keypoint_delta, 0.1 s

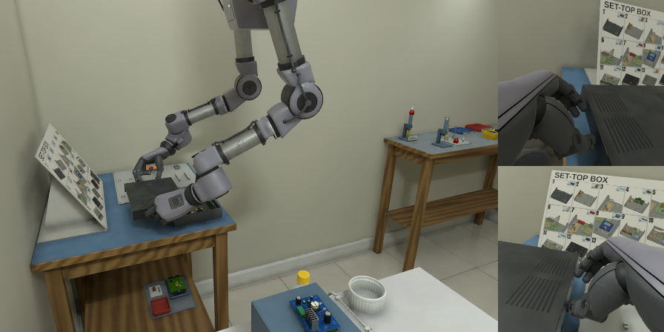R -361 493 1183, -2 83 -56, -94 -21 -28, 36, tips 14 22 125, 23 72 125, 5 72 125, -11 40 66, -27 38 59. L -258 495 950, -39 71 58, 86 6 51, 36, tips 15 -21 124, 23 -72 125, 5 -72 125, -11 -40 66, -27 -38 60. Base. Camera 566, 0 34 94, 100 -1 0

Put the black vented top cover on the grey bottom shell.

R541500517506500500498498496t502499500i500501500m500500500r500500500l500500500 L540500524503498504495498500t502501500i500500500m500500500r500500500l500500500 B500500500
